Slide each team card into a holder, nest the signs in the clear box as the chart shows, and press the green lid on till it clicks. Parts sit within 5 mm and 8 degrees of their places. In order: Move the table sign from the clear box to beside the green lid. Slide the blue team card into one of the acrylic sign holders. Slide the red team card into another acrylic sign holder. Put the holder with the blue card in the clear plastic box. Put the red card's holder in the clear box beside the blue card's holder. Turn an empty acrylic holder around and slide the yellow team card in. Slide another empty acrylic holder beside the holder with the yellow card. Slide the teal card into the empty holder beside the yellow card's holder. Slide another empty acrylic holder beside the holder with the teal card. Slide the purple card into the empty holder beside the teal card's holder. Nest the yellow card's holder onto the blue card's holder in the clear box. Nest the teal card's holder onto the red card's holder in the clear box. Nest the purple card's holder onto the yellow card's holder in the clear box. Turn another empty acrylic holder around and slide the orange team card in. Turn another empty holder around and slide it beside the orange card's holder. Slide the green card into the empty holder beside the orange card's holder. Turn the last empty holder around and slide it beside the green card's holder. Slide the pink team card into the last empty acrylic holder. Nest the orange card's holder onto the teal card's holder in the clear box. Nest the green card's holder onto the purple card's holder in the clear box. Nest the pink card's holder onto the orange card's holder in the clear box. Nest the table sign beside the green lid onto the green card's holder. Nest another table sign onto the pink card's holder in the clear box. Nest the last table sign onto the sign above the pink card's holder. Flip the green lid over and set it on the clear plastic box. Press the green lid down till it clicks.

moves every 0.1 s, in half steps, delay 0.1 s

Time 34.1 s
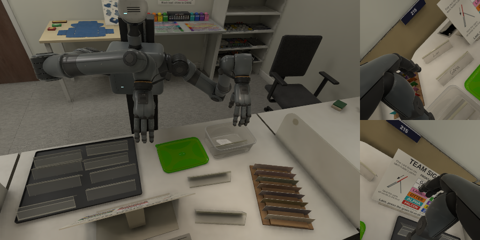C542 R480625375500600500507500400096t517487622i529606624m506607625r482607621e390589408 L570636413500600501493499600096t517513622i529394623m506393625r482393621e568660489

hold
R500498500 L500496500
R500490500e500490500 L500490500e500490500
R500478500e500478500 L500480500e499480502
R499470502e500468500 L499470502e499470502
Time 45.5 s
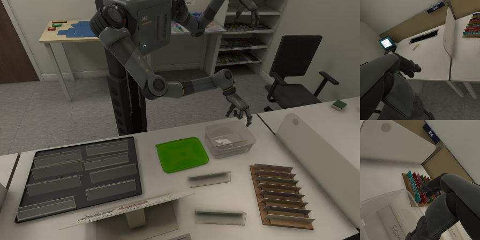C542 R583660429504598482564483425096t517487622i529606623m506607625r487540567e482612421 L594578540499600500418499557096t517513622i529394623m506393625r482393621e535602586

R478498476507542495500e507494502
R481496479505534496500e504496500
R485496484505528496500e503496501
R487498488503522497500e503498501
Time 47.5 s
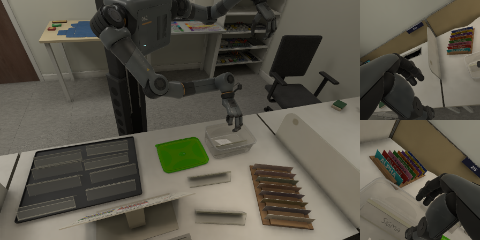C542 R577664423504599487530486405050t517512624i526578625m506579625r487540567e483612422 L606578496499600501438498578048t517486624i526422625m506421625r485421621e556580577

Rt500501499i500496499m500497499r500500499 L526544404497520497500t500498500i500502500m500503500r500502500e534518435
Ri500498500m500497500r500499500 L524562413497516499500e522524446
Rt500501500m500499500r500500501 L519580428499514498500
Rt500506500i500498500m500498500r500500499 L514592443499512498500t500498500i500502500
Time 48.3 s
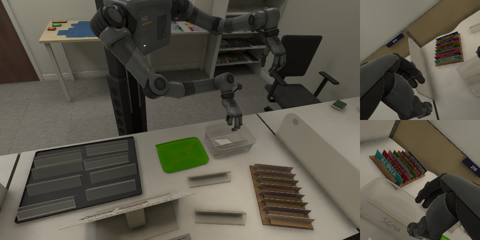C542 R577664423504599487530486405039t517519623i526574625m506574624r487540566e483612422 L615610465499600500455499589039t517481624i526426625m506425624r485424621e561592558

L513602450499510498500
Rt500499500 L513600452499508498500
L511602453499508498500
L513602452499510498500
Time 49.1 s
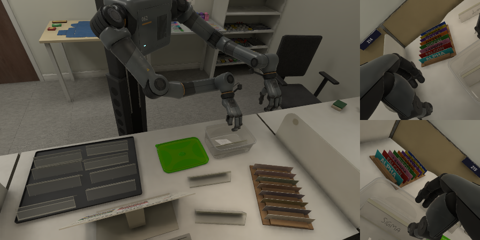C542 R577664423504599487530486405042t517518623i526576625m506576624r487540567e483612422 L620653444499600500468499595041t517482624i526425625m506424625r485424621e558603536

L505542479499504498500
hold
hold
hold
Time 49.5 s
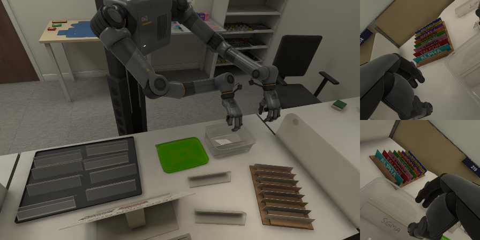C542 R577664423504599487530486405042t517518623i526576625m506576624r487540567e483612422 L621660440500600500471500596041t517482624i526425625m506424625r485424621e558603532

hold
hold
R508530488493500498500t500499500i500501500m500501500
R515560477488500496500
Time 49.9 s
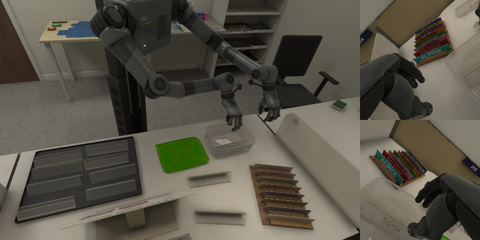C542 R577664423504599486530486406042t517518623i526576625m506576624r487540567e483612423 L621660441500600500471500596041t517482624i526425625m506424625r485424621e558603532

R515572477488500496500
R510572483492500497500
R505566491e515492528
R501558497497500499500e518488525
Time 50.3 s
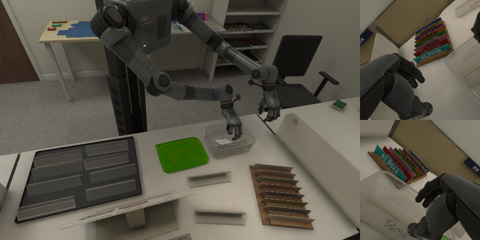C542 R580680418506598479529478407043t516517623i526577625m506577624r487540567e486611430 L621660441500600500471500596041t517482624i526425625m506424625r485424621e558603532

R501552497e516490530
R500550500e515492537
R498538507e509492535 L500500500
R498522512502500499500
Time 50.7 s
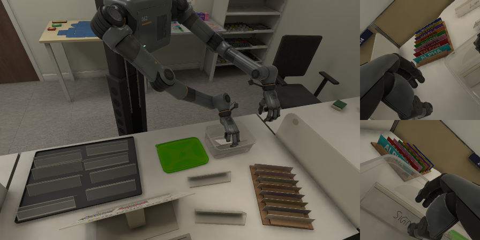C542 R580691418506597478529477407043t516517623i526577625m506577624r487540567e490609438 L621660441500600500471500596041t517482624i526425625m506424625r485424621e558603532

R496508512507500502500
R495500510510500503500
R497496508512498504500e498496467
R497496508512498504500
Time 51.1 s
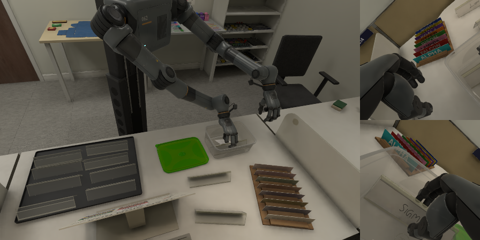C542 R579693421505598483529482406043t516517623i526577625m506577624r487540567e490609435 L621660441500600500471500596041t517482624i526425625m506424625r485424621e558603532

R497496508512500504500e502492471
R495498510512500504500
R495496510510500505500
R495496510510500505500
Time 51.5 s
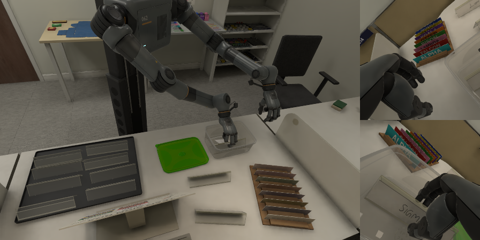C542 R578692423503600492530492405043t516517623i526577625m506577624r487540567e489608430 L621660441500600500471500596041t517482624i526425625m506424625r485424621e558603532

R497496510512500504500
R497496510512500504500
R497496510512500504500
R495496509512500504500
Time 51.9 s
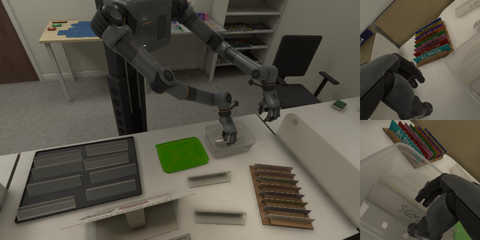C542 R578692426500600501530501405043t516517623i526577625m506577624r487540567e489608428 L621660441500600500471500596041t517482624i526425625m506424625r485424621e558603532

R495496510510500505500
R497496510510500505500
R497496510512498504500
R495498504512500502500
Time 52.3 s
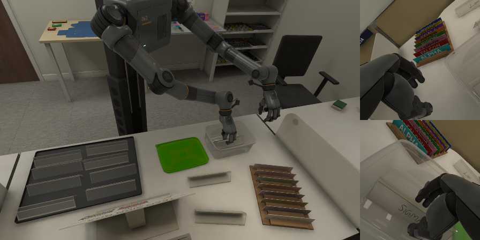C542 R577691428497600509530510405043t516517623i526577625m506577624r487540567e488608425 L621660441500600500471500596041t517482624i526425625m506424625r485424621e558603532

R486500493512500502500e488500470
R477502481512500502500
R468506474513502501500
R462510474515502500500
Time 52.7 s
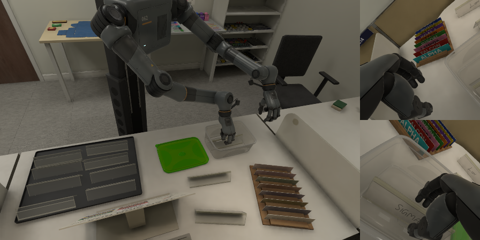C542 R573691426495598518530518406043t516517623i526577625m506577624r487540567e483609418 L621660441500600500471500596041t517482624i526425625m506424625r485424621e558603532

R458510476514500499500
R461508477513500499500
R475504486508500499500
hold
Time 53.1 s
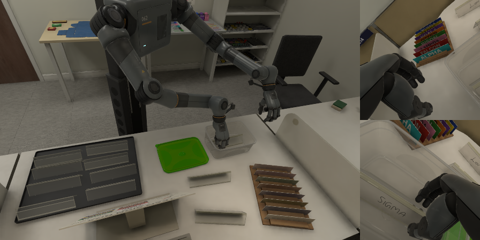C542 R565693421496596527529527408043t516517623i526577625m506577624r487540567e475612410 L621660440500600500471500596041t517482624i526425625m506424625r485424621e558603532

hold
hold
hold
L476506488t500499500i500501500m500501500r500501500
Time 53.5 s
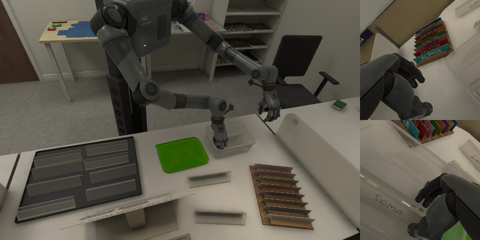C542 R565693421497596528530528409043t516517623i526577625m506577624r487540567e475612410 L621660441500600500471500596041t517482624i526425625m506424625r485424621e558603532

L452512476
L433518466r500501500
L425520463
L420522461498500501500
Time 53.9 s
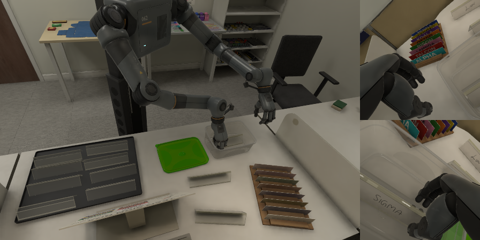C542 R565693421496596528530528409043t516517623i526577625m506577624r487540567e475612410 L610663435500600500470500596039t517481624i526425625m506425625r485425621e554608533

L424522461
L433520466
L447516474
L468510485
